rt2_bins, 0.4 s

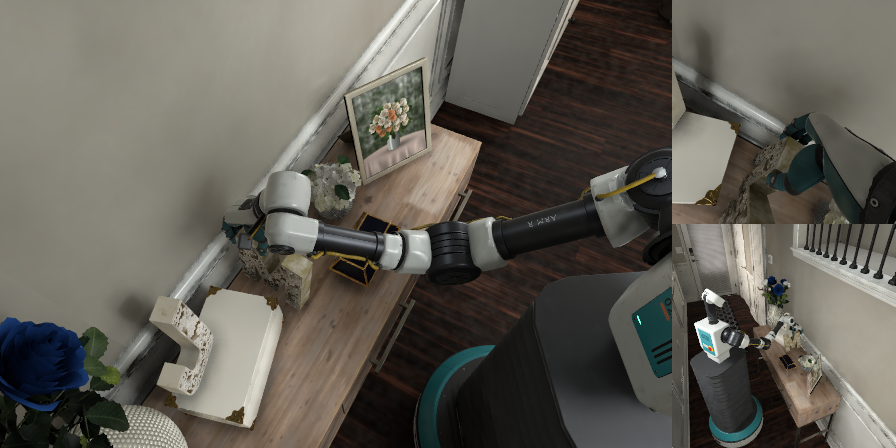R 671 -304 995, 8 12 -99, 84 -54 0, 53, tips 16 11 125, 21 79 125, 4 79 125, -12 79 122, -27 73 110. Base. Camera 466 150 1798, 2 -52 -86, -100 5 -6

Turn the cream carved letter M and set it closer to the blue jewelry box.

0 127 131 144 129 130 153 155 128 128 128 128 128 128 128 128 128 128 128 128 128 128 128 128 128 128
